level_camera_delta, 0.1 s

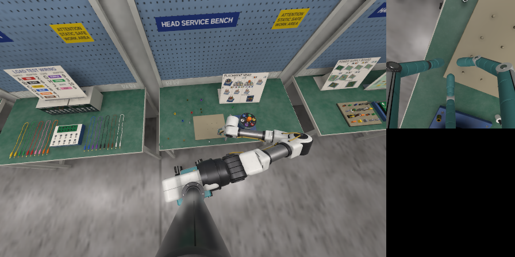R 260 1093 352, 0 100 0, 2 0 100, 25, tips 0 -19 199, 17 9 199, -16 9 200. Base. Camera 1180, -1 93 36, 100 1 0

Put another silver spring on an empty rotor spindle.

R431519483500495500499t500500500i500500500m500500500 B500500500
